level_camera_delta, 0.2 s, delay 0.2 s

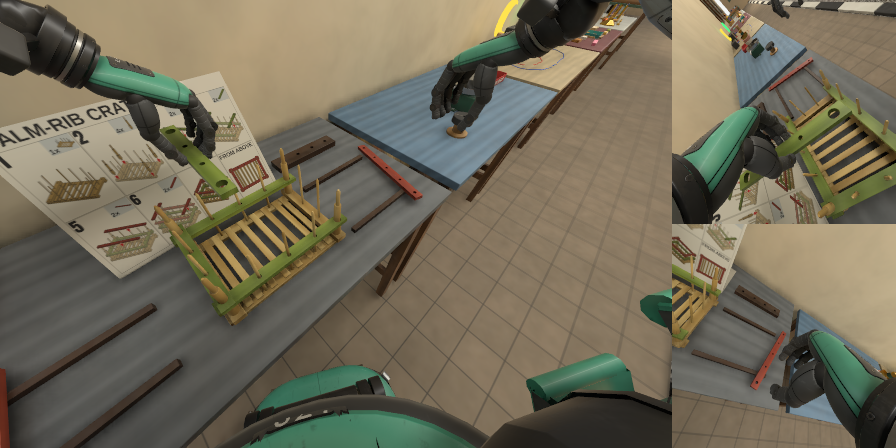R 221 198 419, 0 100 0, -55 0 84, 40, tips 14 19 124, 21 74 125, 4 74 125, -12 75 122, -28 77 109. L -224 220 314, 0 100 0, -77 0 -64, 20, tips 15 -29 124, 21 -65 125, 4 -64 125, -13 -62 121, -28 -61 109. Base. Head -14 44. Camera 465, 2 78 62, 100 -3 0

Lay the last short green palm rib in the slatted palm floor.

R500500500500500500501t500500500i500500500m500500500r500500500l500500500 L576522532501500500485t499474490i500516495m500508497r501504499 B500500500
